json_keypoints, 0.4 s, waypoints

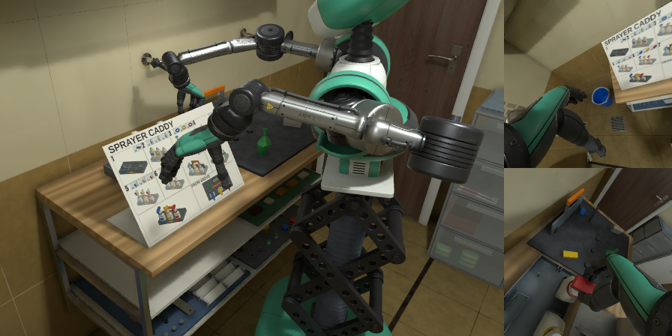R 581 -162 180, 9 12 -99, -41 -90 -15, 20, tips 16 26 124, 24 62 124, 8 62 123, -10 43 56, -22 42 51. L 298 438 335, 0 0 -100, -100 0 0, 96, tips 15 12 123, 21 -106 124, 4 -106 125, -12 -107 122, -28 -104 102. Base. Camera 22 1106 797, 20 -83 -52, -96 -26 4
{"right": {"points": [569.6, -176.3, 298.6, 589.1, -143.8, 183.0, 572.7, -180.1, 177.0], "thumb": [16.2, 26.4, 124.3], "index": [23.8, 61.7, 124.2], "middle": [7.6, 61.7, 123.1], "ring": [-9.9, 43.2, 56.1], "little": [-21.7, 41.7, 51.2]}, "left": {"points": [298.4, 438.3, 455.4, 239.9, 438.5, 335.6, 355.9, 438.2, 335.1], "thumb": [15.1, 12.0, 123.1], "index": [21.1, -105.7, 124.2], "middle": [4.0, -106.2, 125.3], "ring": [-12.5, -106.9, 121.5], "little": [-28.1, -104.4, 102.2]}, "base": [0.0, 0.0, 0.000]}

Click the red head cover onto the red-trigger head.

{"right": {"points": [573.3, -176.5, 305.9, 587.5, -149.7, 189.1, 577.0, -172.7, 185.3], "thumb": [19.7, 62.3, 109.9], "index": [20.7, 46.0, 118.4], "middle": [5.1, 46.9, 117.0], "ring": [-10.0, 43.5, 55.9], "little": [-21.5, 41.6, 50.9]}, "left": {"points": [301.1, 437.7, 455.2, 243.0, 437.5, 335.3, 359.0, 437.6, 335.2]}, "base": [-0.1, -0.3, 0.000]}
